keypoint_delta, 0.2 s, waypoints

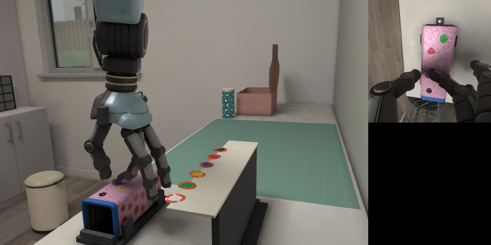R -144 234 600, -13 99 6, 92 14 -38, 17, tips 0 -31 176, 30 95 176, 0 9 177, -30 95 176. Camera 341, -1 22 98, 100 4 0

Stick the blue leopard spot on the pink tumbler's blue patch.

R498498500493499503507501497t500497500i500500500m500504502r500500500
